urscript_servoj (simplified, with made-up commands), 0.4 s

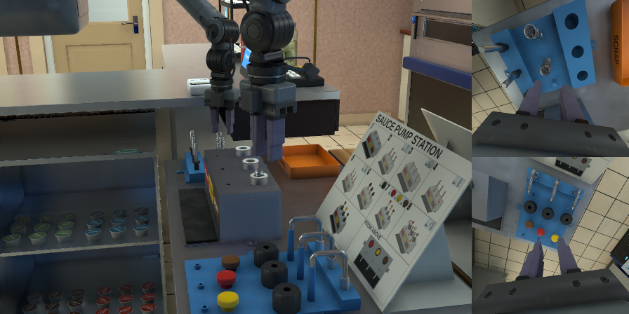R joints 97 68 -110 111 -77 -2 -77, 415 -384 274, 0 0 -100, 49 -87 0, 29. L joints 87 49 -124 100 -54 -7 20, 429 305 132, -1 -1 -100, 87 -50 0, 36. Torso joints 580. Base. Camera 217 -1286 561, 15 94 -31, 99 -16 -2
right: servoj([1.6978, 1.1929, -1.9120, 1.9401, -1.3428, -0.0364, -1.3498])
right: rq_move(177)
left: servoj([1.5185, 0.8478, -2.1662, 1.7444, -0.9450, -0.1275, 0.3419])
left: rq_move(158)
set_torso([0.580])
set_base([0.000, 0.000, 0.0000])

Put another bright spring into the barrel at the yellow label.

right: servoj([1.6968, 1.1918, -1.9126, 1.9383, -1.3424, -0.0369, -1.3505])
left: servoj([1.4709, 0.9135, -2.1187, 1.7198, -0.9557, -0.1505, 0.2470])
set_base([0.000, 0.000, 0.0001])
